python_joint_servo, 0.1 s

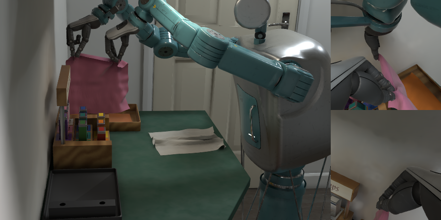R joints 109 2 -38 51 38 -81 44, 766 -49 1064, 18 36 -91, 98 -11 15, 0, tips 15 40 125, 16 53 126, 6 45 63. L joints 129 9 -81 74 77 -81 72, 632 -40 1050, 0 -25 -97, -100 0 0, 0, tips 14 -38 125, 20 -49 125, 5 -47 126. Torso joints 133. Base. Camera 802 1559 1416, -20 -93 -32, -98 20 4
right.servo_j([1.905, 0.041, -0.657, 0.889, 0.659, -1.411, 0.765])
right.gripper.move(0.000)
right.move_thumb(0.015, 0.040, 0.125)
right.move_index(0.016, 0.053, 0.126)
right.move_middle(0.006, 0.045, 0.063)
left.servo_j([2.253, 0.154, -1.406, 1.285, 1.350, -1.422, 1.252])
left.gripper.move(0.000)
left.move_thumb(0.014, -0.038, 0.125)
left.move_index(0.020, -0.049, 0.125)
left.move_middle(0.005, -0.047, 0.126)
torso.move(0.133)
base.move(0.000, 0.000, 0.000)

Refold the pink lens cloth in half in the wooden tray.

right.servo_j([1.906, 0.041, -0.656, 0.888, 0.659, -1.411, 0.763])
right.move_thumb(0.016, 0.052, 0.121)
right.move_index(0.018, 0.041, 0.122)
left.servo_j([2.253, 0.154, -1.406, 1.286, 1.351, -1.423, 1.253])
left.move_thumb(0.018, -0.061, 0.116)
left.move_index(0.019, -0.034, 0.119)
left.move_middle(0.005, -0.040, 0.122)
